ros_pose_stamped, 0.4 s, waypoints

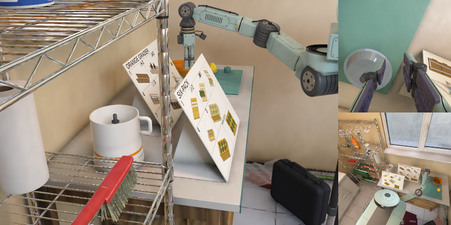R 810 -265 127, -1 1 -100, -50 86 1, 32. Base. Camera 249 1270 602, 36 -84 -40, -92 -39 -3
pose: {position: {x: 0.8097, y: -0.2650, z: 0.1269}, orientation: {x: 0.261, y: -0.965, z: -0.006, w: 0.003}}
gripper: {position: 0.0325}
base: {forward: 0.0000, left: 0.0000, turn_left: 0.000}

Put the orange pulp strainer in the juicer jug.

pose: {position: {x: 0.8323, y: -0.3185, z: 0.1006}, orientation: {x: 0.257, y: -0.966, z: -0.001, w: 0.000}}
base: {forward: 0.0003, left: -0.0005, turn_left: 0.000}
